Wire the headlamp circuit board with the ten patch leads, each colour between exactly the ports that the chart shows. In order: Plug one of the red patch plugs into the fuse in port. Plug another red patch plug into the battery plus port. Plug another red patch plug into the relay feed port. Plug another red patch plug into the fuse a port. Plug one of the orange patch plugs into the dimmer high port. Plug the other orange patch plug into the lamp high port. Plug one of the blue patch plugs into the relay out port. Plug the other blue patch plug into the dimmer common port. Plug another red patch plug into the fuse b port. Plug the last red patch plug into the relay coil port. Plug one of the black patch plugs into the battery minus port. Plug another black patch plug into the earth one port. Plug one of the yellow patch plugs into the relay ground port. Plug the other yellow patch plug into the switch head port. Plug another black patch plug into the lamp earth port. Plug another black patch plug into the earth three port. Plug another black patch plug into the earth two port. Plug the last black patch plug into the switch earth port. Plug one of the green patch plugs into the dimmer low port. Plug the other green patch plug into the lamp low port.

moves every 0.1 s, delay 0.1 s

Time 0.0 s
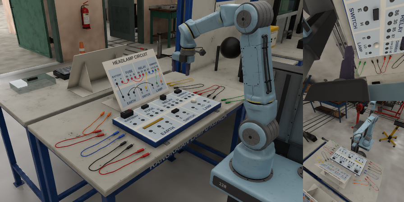C526 R545606540500600501428500569072e587533475

hold
B501500497
B502500491
B505500482
B508500472
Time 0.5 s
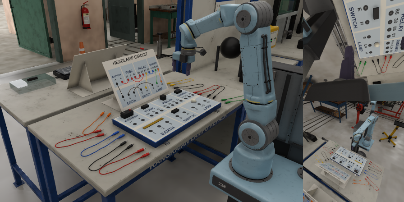C526 R545606540500600501429500571072e587533475

B510500463
B512501455
B514502448
B517502441
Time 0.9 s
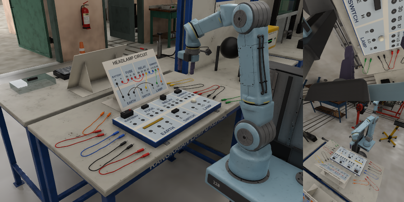C526 R552606544500600500438500579072e585533475

B519503435
B520504430
B521505425
B521507423
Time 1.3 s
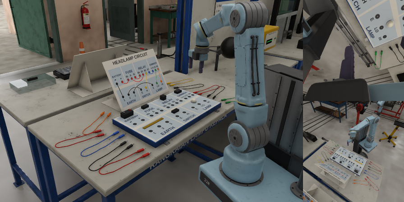C526 R563606548500600500456500590072e582533473

B521509422
B521510420
B521511421
B520513421
